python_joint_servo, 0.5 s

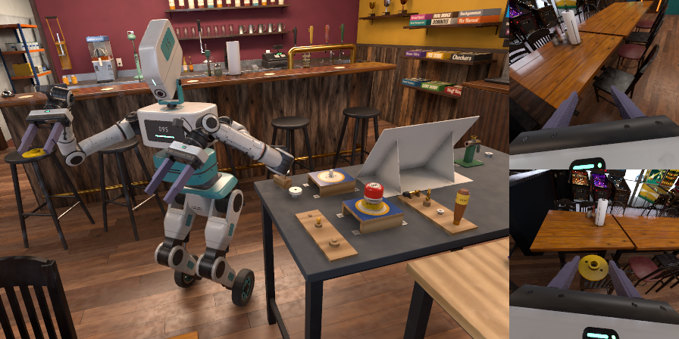R joints 71 28 -21 111 -128 100 22, 578 -156 309, 79 36 -50, 42 -91 -1, 71. L joints 54 66 -23 121 -112 77 27, 547 298 210, 79 -21 -58, -26 -96 0, 80. Torso joints 262. Base. Camera 1133 884 618, -82 -39 -41, -41 91 -6
right.servo_j([1.241, 0.488, -0.358, 1.943, -2.237, 1.746, 0.385])
right.gripper.move(0.071)
left.servo_j([0.938, 1.159, -0.395, 2.117, -1.951, 1.347, 0.469])
left.gripper.move(0.080)
torso.move(0.262)
base.move(0.000, 0.000, 0.000)

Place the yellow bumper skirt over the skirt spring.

right.servo_j([1.243, 0.486, -0.361, 1.941, -2.239, 1.748, 0.386])
right.gripper.move(0.066)
left.servo_j([0.934, 1.162, -0.392, 2.116, -1.950, 1.343, 0.467])
base.move(-0.120, 0.016, -0.252)
